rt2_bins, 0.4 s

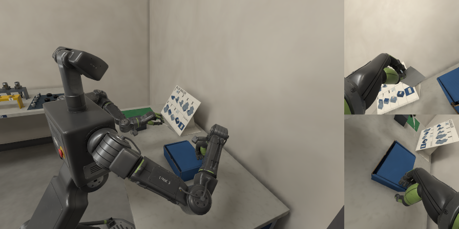R 475 -281 949, -7 -13 -99, 42 90 -15, 31, tips 15 23 124, 21 70 125, 4 70 125, -12 70 121, -28 72 109. L 498 68 1005, 81 -25 -54, -51 17 -84, 0, tips 16 -45 124, 24 -59 126, 5 -56 124, -10 -40 66, -22 -39 59. Base. Camera -155 -678 1569, 63 63 -45, 72 -69 5

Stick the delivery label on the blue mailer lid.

0 128 128 128 128 128 128 173 128 128 128 128 128 128 128 128 128 128 128 128 128 128 128 144 58 128 127 130 123 255 126 140 128 124 136 126 128 136 127 128 128 128 128 128 128 128 128 128
